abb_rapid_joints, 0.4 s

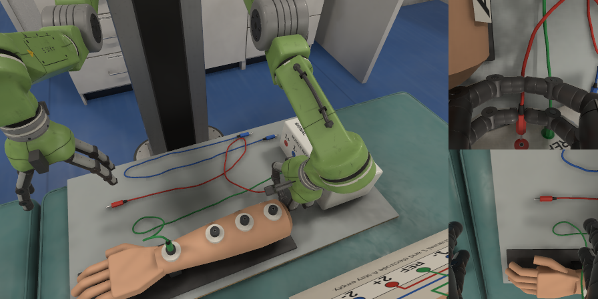R joints 16 -29 86 58 115 154 9, 441 -298 160, 0 0 -100, 0 100 0, 126, tips 18 -74 147, 18 74 147, -18 74 147, -18 -74 147. L joints -7 37 27 18 55 -138 58, 534 129 41, -44 1 -90, -90 2 44, 0, tips 18 5 130, 18 -4 130, -18 -12 129, -18 9 129. Torso joints 635. Base. Camera 827 -140 612, -60 24 -76, 37 93 0
T_ROB_R: MoveAbsJ [15.6,-28.5,86.2,57.6,114.6,154.2,9.0], vmax, fine, tool0;
T_ROB_R: g_MoveTo 126.1;
T_ROB_R: Set_thumb [18.4,-73.9,146.7];
T_ROB_R: Set_index [18.4,73.7,146.7];
T_ROB_R: Set_middle [-18.4,73.7,146.7];
T_ROB_R: Set_ring [-18.4,-73.7,146.7];
T_ROB_L: MoveAbsJ [-7.1,37.1,26.6,18.5,55.1,-137.7,58.3], vmax, fine, tool0;
T_ROB_L: g_MoveTo 0.0;
T_ROB_L: Set_thumb [18.2,5.0,129.8];
T_ROB_L: Set_index [18.4,-4.2,129.8];
T_ROB_L: Set_middle [-18.4,-11.9,128.9];
T_ROB_L: Set_ring [-18.4,8.6,129.0];
Set_torso [634.7];
Set_base [0.0,0.0,0.0];

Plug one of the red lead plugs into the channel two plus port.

T_ROB_R: Set_ring [-18.4,-73.6,146.7];
T_ROB_L: MoveAbsJ [-6.1,35.8,28.1,18.7,55.8,-138.3,57.6], vmax, fine, tool0;
T_ROB_L: Set_thumb [18.0,-13.5,114.0];
T_ROB_L: Set_index [18.4,22.6,106.3];
T_ROB_L: Set_middle [-18.4,14.5,109.4];
T_ROB_L: Set_ring [-18.4,-18.0,108.2];
Set_base [0.0,0.1,0.0];
